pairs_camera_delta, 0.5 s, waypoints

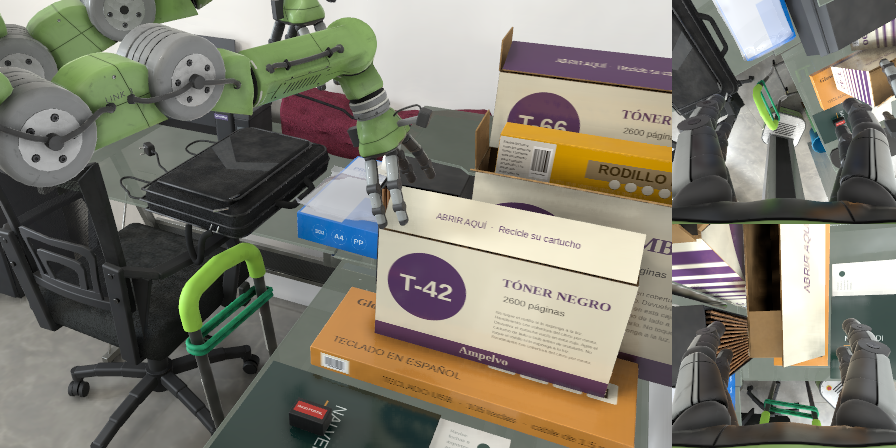R 116 -48 1040, 39 84 38, -40 53 -75, 126, tips 18 -74 147, 18 74 147, -18 74 147, -18 -74 147. L -58 -277 1153, 8 86 51, 62 36 -70, 126, tips 18 74 147, 18 -74 147, -18 -74 147, -18 74 147. Camera 1562, 0 -85 -52

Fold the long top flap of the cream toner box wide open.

R: position x=+4 y=+50 z=+31 rotation rx=+0.5 ry=-0.1 rz=-0.7 thumb thumb_x=+0 thumb_y=+0 thumb_z=+0 index index_x=+0 index_y=+0 index_z=+0 middle middle_x=+0 middle_y=+0 middle_z=+0 ring ring_x=+0 ring_y=+0 ring_z=+0 | L: position x=-1 y=+0 z=+0
